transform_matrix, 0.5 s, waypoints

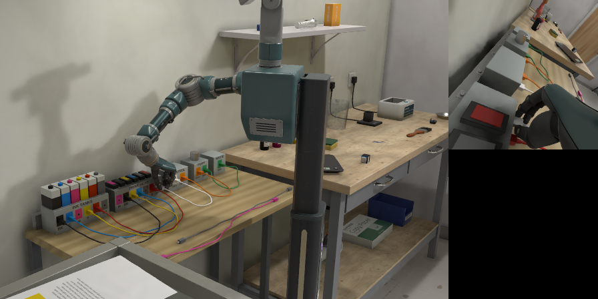R 449 -62 52, 5 -12 -99, -53 -84 8, 7, tips 14 36 124, 24 59 126, 5 57 125, -10 43 56, -22 42 51. Base. Camera -288 1610 746, 28 -92 -29, -96 -29 2
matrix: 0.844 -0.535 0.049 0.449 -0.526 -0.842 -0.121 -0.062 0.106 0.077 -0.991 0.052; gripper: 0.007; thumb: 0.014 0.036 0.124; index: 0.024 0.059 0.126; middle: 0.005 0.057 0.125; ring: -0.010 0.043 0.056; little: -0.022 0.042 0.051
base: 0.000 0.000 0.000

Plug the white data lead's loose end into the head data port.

matrix: 0.843 -0.535 0.052 0.454 -0.526 -0.842 -0.122 -0.063 0.109 0.075 -0.991 0.052; gripper: 0.000; thumb: 0.018 0.066 0.111; index: 0.021 0.041 0.119; middle: 0.005 0.044 0.119; ring: -0.010 0.044 0.055
